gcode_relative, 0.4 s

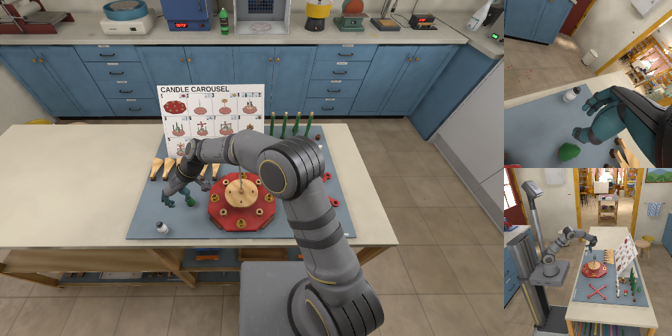R 361 398 107, 0 0 -100, -34 94 0, 32, tips 13 17 104, 20 62 105, 5 62 105. Base. Head 0 52. Camera 15 160 721, 62 0 -78, 0 -100 0

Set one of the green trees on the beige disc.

G91 G1 X24.2 Y-3.7 Z-17.0 A0.0 B0.2 C6.2 S32.6
